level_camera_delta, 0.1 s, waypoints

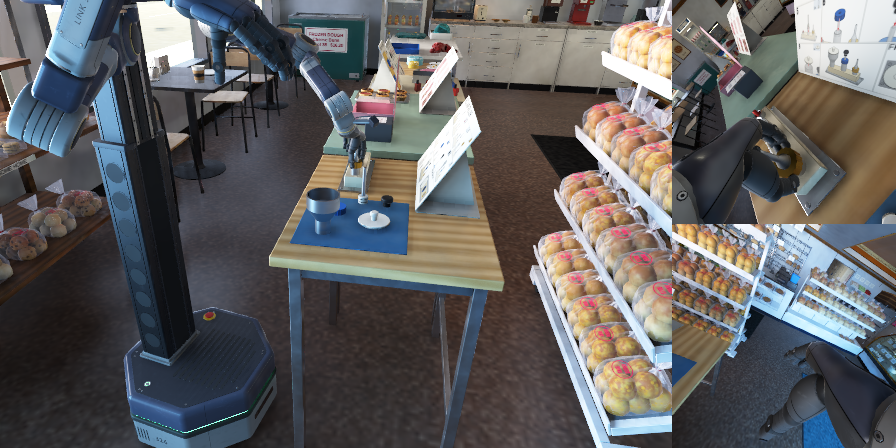R -122 138 722, 23 96 14, 95 -19 -26, 96, tips 15 -12 123, 21 106 124, 4 106 125, -13 107 122, -28 104 102. L 76 551 1430, 0 100 0, -42 0 -91, 39, tips 15 -19 124, 23 -73 125, 6 -73 125, -10 -41 66, -21 -39 59. Base. Camera 1460, 1 48 88, 100 -2 0

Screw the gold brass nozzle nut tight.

R500500500500500500500t500500500 L500500500500528500483t501481496i499508498m500507498r500500497l501500497 B500500500
